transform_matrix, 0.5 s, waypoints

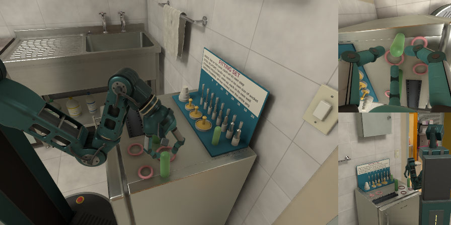R 495 128 138, 15 5 -99, -99 5 -15, 43, tips 0 -30 152, 26 15 153, -26 15 153. Base. Camera 600 -256 588, -19 77 -61, 97 25 2
matrix: -0.047 -0.988 0.150 0.495 -0.997 0.054 0.046 0.128 -0.053 -0.147 -0.988 0.138; gripper: 0.043; thumb: 0.000 -0.030 0.152; index: 0.026 0.015 0.153; middle: -0.026 0.015 0.153
base: 0.000 0.000 0.000

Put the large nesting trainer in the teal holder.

matrix: -0.047 -0.988 0.148 0.496 -0.998 0.054 0.044 0.128 -0.051 -0.146 -0.988 0.091
base: 0.000 0.000 -0.001
